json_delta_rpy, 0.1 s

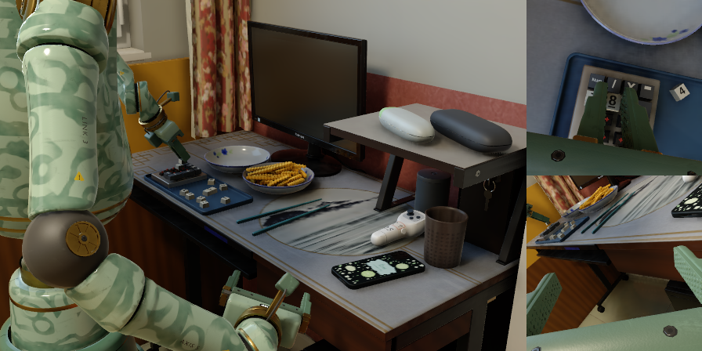R 317 -267 48, 50 86 -10, 82 -51 -27, 110. L 360 424 66, 55 15 -82, 25 -97 -1, 15. Base. Camera -31 -1086 579, 36 87 -35, 92 -38 -1

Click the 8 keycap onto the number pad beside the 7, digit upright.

{"left": {"position": {"x": 0.1, "y": 0.1, "z": -3.8}, "rotation": {"roll": -0.3, "pitch": 0.2, "yaw": 0.2}, "grip": 0.00}}
